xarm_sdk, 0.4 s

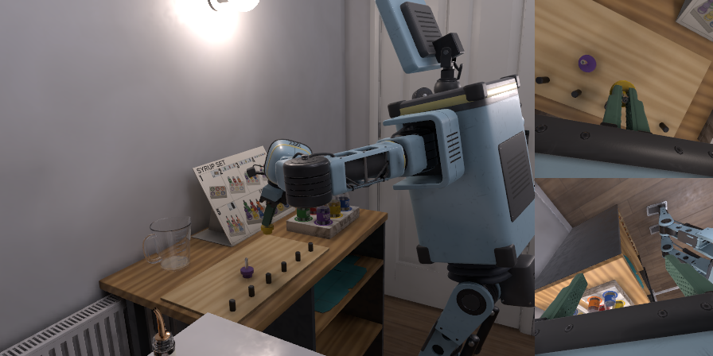R 312 -393 1095, 2 25 -97, -100 8 0, 110. L 406 389 1015, 32 10 -94, 32 -95 1, 8. Base. Camera -428 1278 1470, 66 -71 -26, -74 -67 -5
right.set_servo_cartesian([312.4, -393.3, 1095.0, 179.9, 14.7, -94.8])
right.set_gripper_position(850)
left.set_servo_cartesian([406.0, 389.5, 1015.0, 179.7, -19.9, 18.6])
left.set_gripper_position(61)
base.move(0.0, 0.0, 0.0)

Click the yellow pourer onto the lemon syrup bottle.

right.set_servo_cartesian([312.5, -393.6, 1095.4, 179.9, 14.7, -94.7])
left.set_servo_cartesian([413.5, 287.6, 1026.6, 179.4, -19.4, 16.0])
left.set_gripper_position(0)
